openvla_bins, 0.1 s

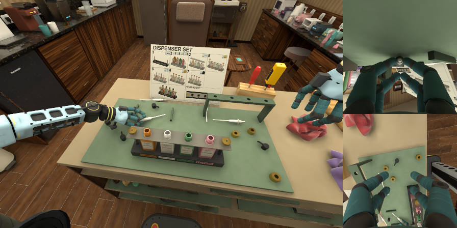R 398 -2 390, 0 67 75, -30 71 -63, 43, tips 19 -30 131, 19 29 131, -19 30 131, -19 -30 131. L -149 19 659, 77 13 63, -39 -68 62, 12, tips 19 14 131, 19 -14 131, -19 -6 131, -19 9 131. Base. Camera 546, 0 -67 -74

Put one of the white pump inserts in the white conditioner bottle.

128 128 128 128 128 128 100 128 128 128 128 128 128 128 128 128 128 128 128 128 126 126 127 128 128 22 128 127 128 128 129 128 128 130 127 128 128 128 128 128 128
